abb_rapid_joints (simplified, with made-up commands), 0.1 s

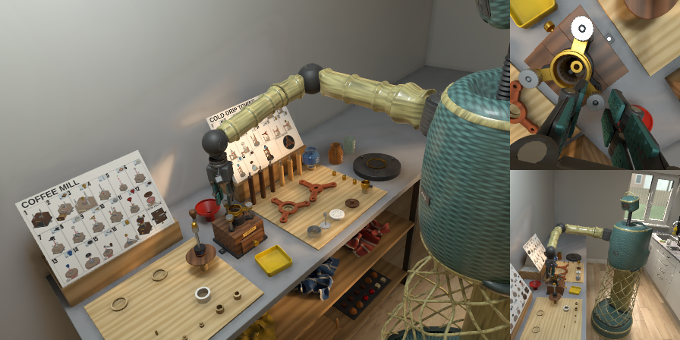R joints 96 52 76 97 -88 -81 -32, 781 -307 173, 0 -1 -100, 97 -24 0, 32. Torso joints 708. Base. Camera 585 813 968, 6 -85 -52, -99 0 -11
MoveAbsJ [95.7,52.1,76.5,97.1,-88.0,-80.9,-31.6], v10, fine, tool0;
g_MoveTo 31.5;
Set_torso [707.5];
Set_base [0.0,0.0,0.0];

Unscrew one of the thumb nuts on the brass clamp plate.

MoveAbsJ [95.8,52.1,76.3,97.2,-88.2,-80.6,-6.5], v10, fine, tool0;
